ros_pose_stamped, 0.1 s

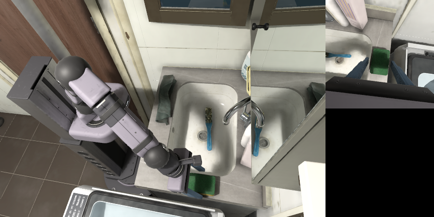R 516 -209 835, 42 0 -91, 0 -100 0, 83. Camera 539 -386 1651, -22 48 -85, 97 18 -15
pose: {position: {x: 0.5156, y: -0.2085, z: 0.8351}, orientation: {x: -0.977, y: 0.000, z: -0.213, w: 0.001}}
gripper: {position: 0.0829}

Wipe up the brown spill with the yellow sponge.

pose: {position: {x: 0.5200, y: -0.2082, z: 0.8261}, orientation: {x: -0.977, y: 0.000, z: -0.215, w: 0.001}}
